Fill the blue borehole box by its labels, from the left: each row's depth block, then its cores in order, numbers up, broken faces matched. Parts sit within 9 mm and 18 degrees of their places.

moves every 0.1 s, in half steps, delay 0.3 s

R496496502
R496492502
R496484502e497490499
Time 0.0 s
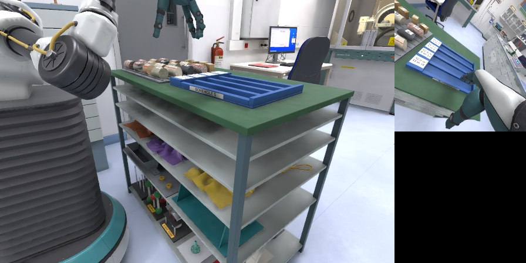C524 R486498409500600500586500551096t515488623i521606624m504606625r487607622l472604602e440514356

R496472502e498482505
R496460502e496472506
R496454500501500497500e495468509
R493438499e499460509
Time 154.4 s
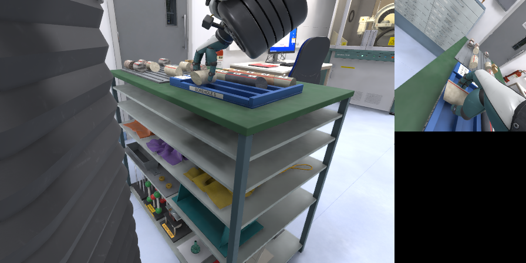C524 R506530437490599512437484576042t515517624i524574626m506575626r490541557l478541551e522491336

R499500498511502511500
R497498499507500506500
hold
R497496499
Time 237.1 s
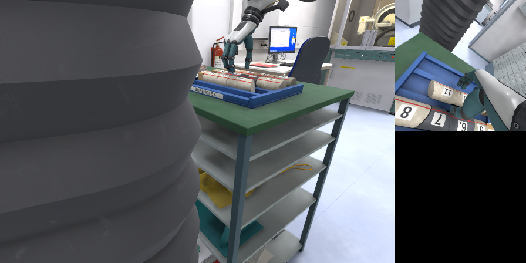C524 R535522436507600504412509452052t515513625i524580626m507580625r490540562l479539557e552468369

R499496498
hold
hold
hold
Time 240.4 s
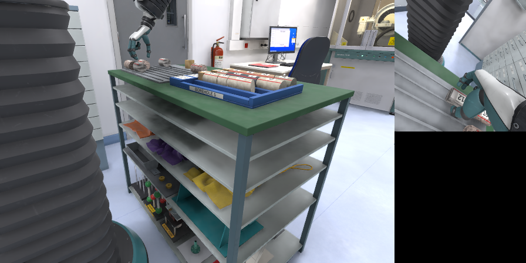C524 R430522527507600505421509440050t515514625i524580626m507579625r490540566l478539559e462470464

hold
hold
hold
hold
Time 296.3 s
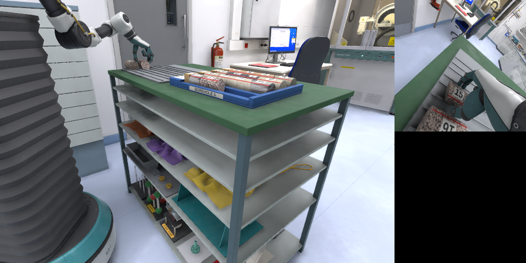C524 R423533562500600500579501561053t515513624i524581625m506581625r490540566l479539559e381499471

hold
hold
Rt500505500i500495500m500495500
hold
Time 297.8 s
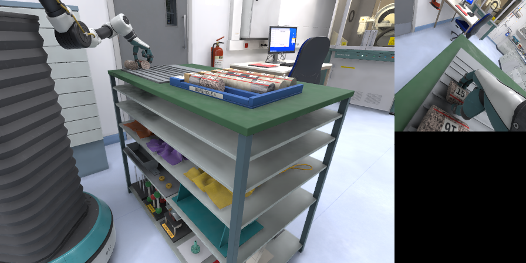C524 R423534562500600499579501561042t515519624i523576625m506576625r490540561l479540555e381499471

R546428454506450493500
R557458441508434492500
R555482440510434493500r500501498l500501499
R539494453509450496500
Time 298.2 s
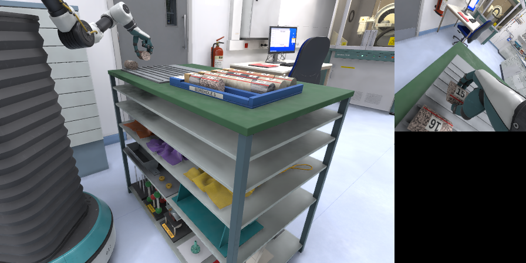C524 R426520560501600501573499569042t515519624i523576625m506576625r490541558l479540553e384499471

R522500469506466498500
R508498483502480499500r499502499l500501499
hold
hold
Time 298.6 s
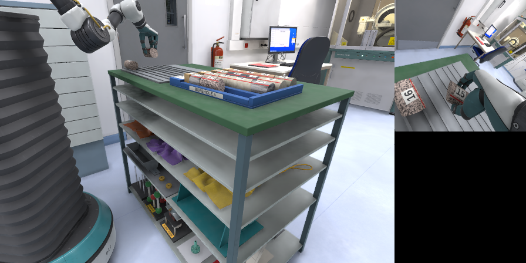C524 R436518550503600508541492591042t515519624i523575625m506576625r490542556l478541551e406499452

hold
hold
hold
R501496497
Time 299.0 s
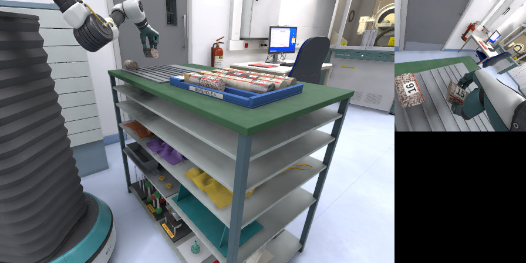C524 R436518549503600508535491593042t515519624i523575625m506576625r490543555l478542551e411497447

hold
hold
hold
hold
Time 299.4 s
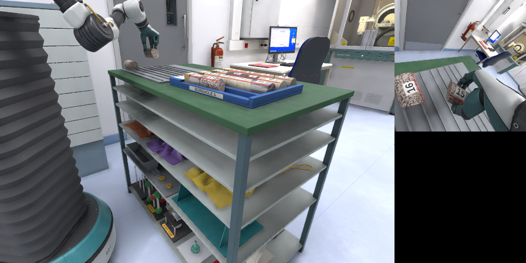C524 R437518548503600508536491593042t515519624i523575625m506576625r490543555l478542551e411497447

B498498498
B496494493
R498494496502500499500 B493489488
B490484483
B486480479
B483477474
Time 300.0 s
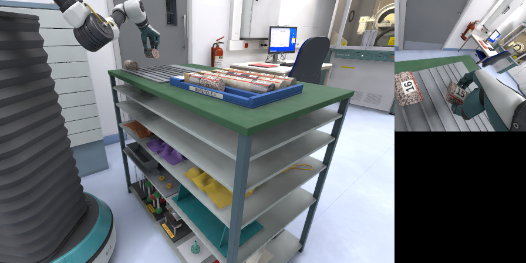C524 R438518547503600508536492593042t515519624i523575625m506576625r490543555l478542551e412497445

B481474470
B480471468
B478469465
B476467462
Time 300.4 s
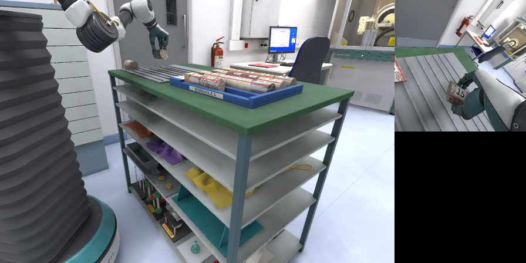C524 R453518533504600508542491590042t515519624i523575625m506576625r490543555l478542551e421497433

B474465460
B473464459
B473463459
B474464459
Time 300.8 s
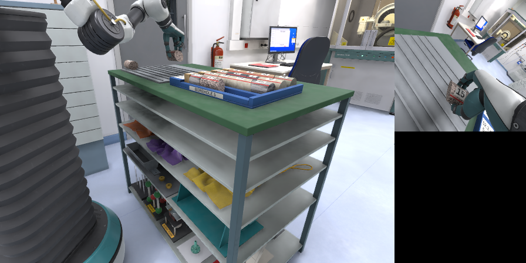C524 R475518509505600508551491586042t515519624i523575625m506576625r490543555l478542551e432497412

B474464459
B475466461
B476467462
B478469465
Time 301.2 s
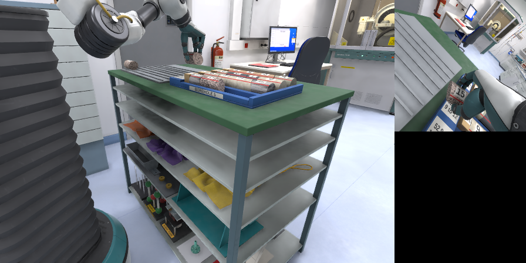C524 R497518476506600507561491579042t515519624i523575625m506576625r490543555l478542551e443497386

B479471468
B482474472
B484478475
B487482479
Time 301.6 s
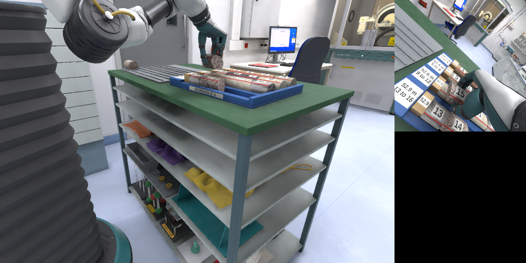C524 R514518445506600507569491571042t515519624i523575625m506576625r490543555l478542551e450497362

B490486484
B494491489
B497495495
hold
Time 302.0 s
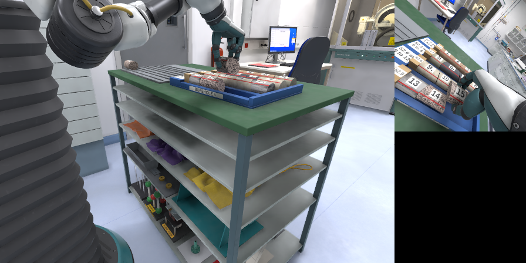C524 R523518422507600506575491566042t515519624i523575625m506576625r490543555l478542551e453497344

hold
hold
hold
hold
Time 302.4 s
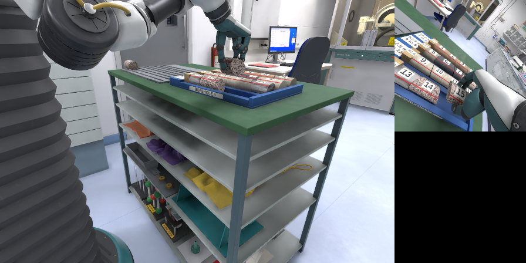C524 R525518416507600506576491564042t515519624i523575625m506576625r490543555l478542551e454497340

hold
hold
hold
hold
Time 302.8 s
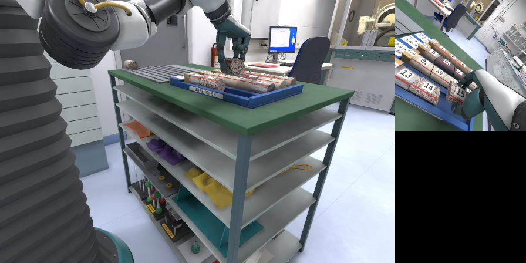C524 R525518417507600506576491565042t515519624i523575625m506576625r490543555l478542551e454497340

R497504499
R499516498497500499500
R498534496
R499544498
R498548501t502535489
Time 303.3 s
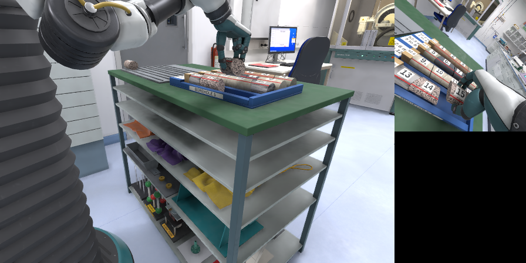C524 R525518417507600506576491564042t515519624i523575625m506576625r490543555l478542551e454497340

R495544504
R493534505
R491526504
R493516503
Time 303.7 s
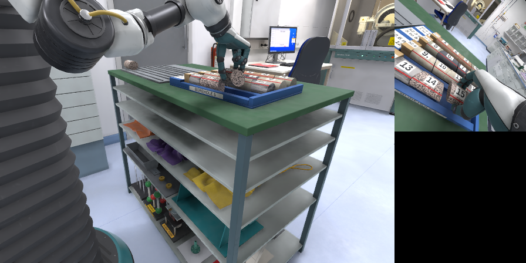C524 R526527416507600505576492565042t515519624i523575625m506576625r490543555l478542551e451499341

R494510502
hold
hold
hold
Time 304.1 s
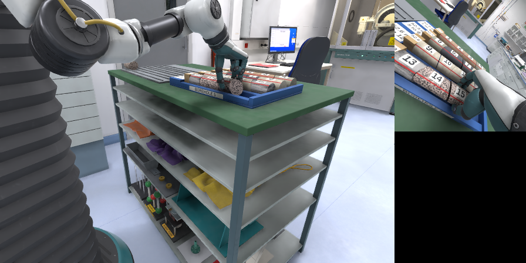C524 R525534417507600505576491565042t514519624i523575625m506576625r490543555l478542551e448501342

hold
hold
hold
R496494502
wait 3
Rt502519496i499491498m500491497
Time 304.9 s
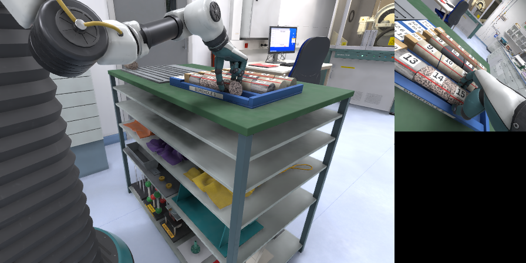C524 R525535417507600505576491565042t514519624i523575625m506576625r490543555l478542551e447501342

Rt501500500i500499500m500499500
Rt500498500i500502500m500502500
Rt500497500i500504500m500504500
Rt500497500i500505500m500505500
R497498499i500503500m500503500
R497492499t500498500i500499500m500499500r500498504l500498503
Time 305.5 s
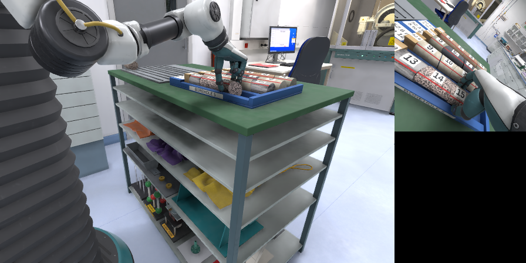C524 R525534417507600505576491565046t514516624i523576625m506577625r490543555l478542551e447501342

R497482499i500499500l500499503
R498460505500504500500t501501500i500499500m500499500r500498507l501498506
R499438513500510500500r500500504l501500504
R498432536499524503500r500500502l500500503
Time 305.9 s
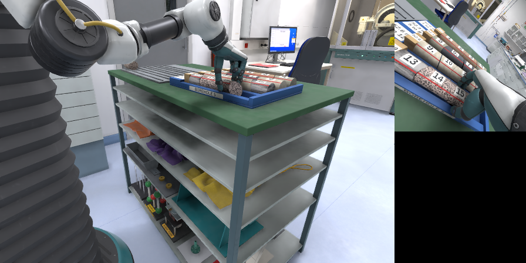C524 R524534417507600505576491565052t514513624i523580625m506581625r490543556l478541551e447501342

R494446568498544505500r500500502l500500502
R488468594499560507500
R482486610497568508500r500500502
R476496612496570506500r500500502l501500501
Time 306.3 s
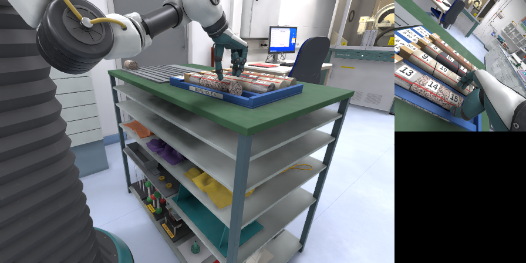C524 R525525420507600504580492559051t515514624i523580625m506580625r490541563l478540557e449500347

R473500609498568505500
R472500597500560504500r500499501l501499501
R473498579499550503500
R477498558499538503500
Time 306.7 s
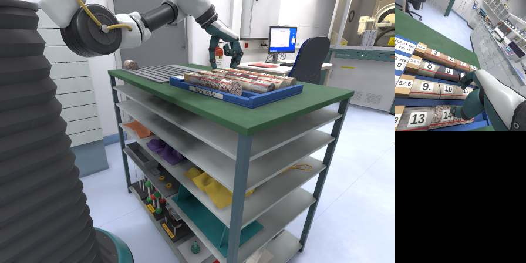C524 R522521439503600501598497521051t515514624i523580625m506580625r490541565l478540559e442496379

R482498538500524500500
R489498520502514499500
R492496508
hold
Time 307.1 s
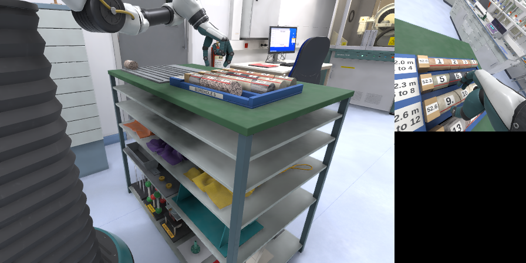C524 R517522455500600499599500487051t515514624i523580625m506580625r490540566l479539560e439484398

hold
R497498499
hold
hold
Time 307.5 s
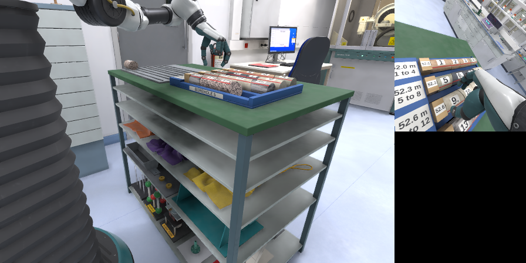C524 R516522457500600500598500480051t515514624i523580625m506580625r490540566l479539560e439482401

hold
R497498499
hold
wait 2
R497496499
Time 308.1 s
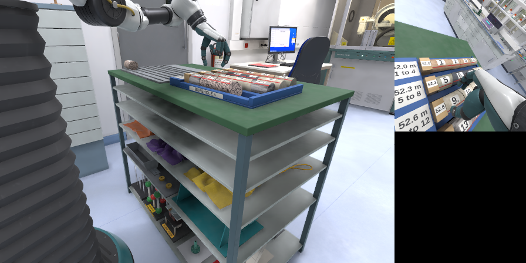C524 R516522457500600500598500480051t515514624i523580625m506580625r490540566l479539560e439482401

B501500506
B502499515
B504499527
B505498538
B507498547
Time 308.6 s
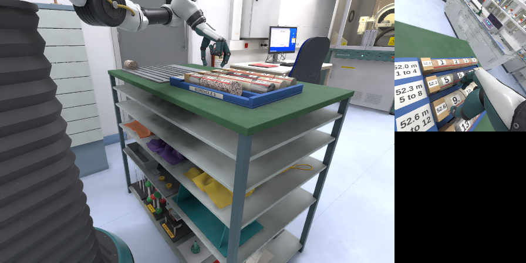C524 R515522459500600500598500482051t515514624i523580625m506580625r490540566l479539560e439482401

B508498556
B509498564
B509497571
B510497576
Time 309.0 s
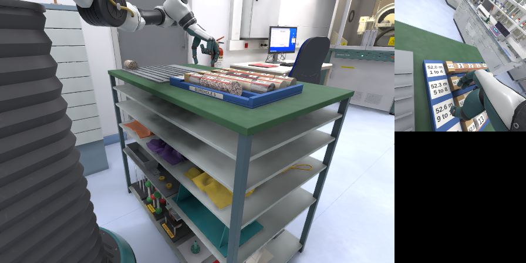C524 R506522477500600500600500493051t515514624i523580625m506580625r490540566l479539560e437482410

B511497579
B512497580
B511497581
B511497580
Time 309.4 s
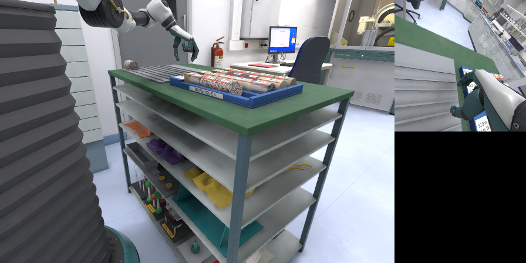C524 R483522507500600500599500515051t515514624i523580625m506580625r490540566l479539560e430482426

R498496496500500500500 B511497576
B510497573
B509497565
B508497559
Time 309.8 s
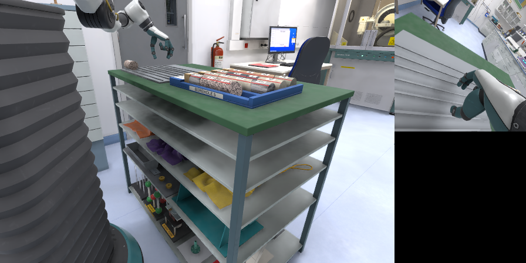C524 R451522533500600500593500537051t515514624i523580625m506580625r490540566l479539560e418482442

B507498549
B505499540
B504499530
B503499519
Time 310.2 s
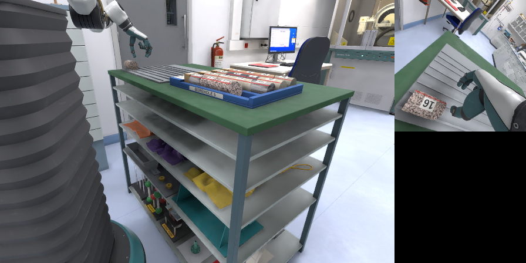C524 R422522548500600500584500554051t515514624i523580625m506580625r490540566l479539560e406482453

R498496496
hold
hold
hold
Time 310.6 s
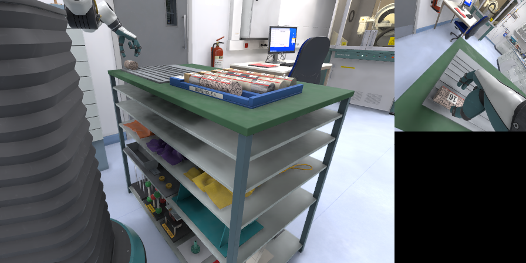C524 R408522552500600500580500561051t515514624i523580625m506580625r490540566l479539560e400482457

hold
hold
R497508499t500497500i500503500m500503500
R496520500
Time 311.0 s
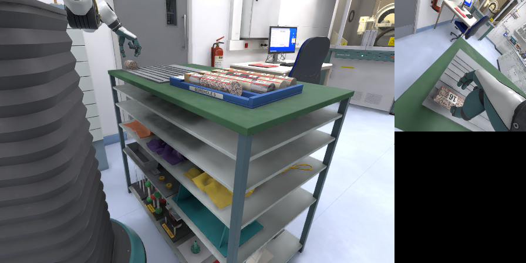C524 R409522552500600500580500560051t515514624i523580625m506580625r490540566l479539560e400482457

R494534501500498500500
R494542501
R496540500
R499534498
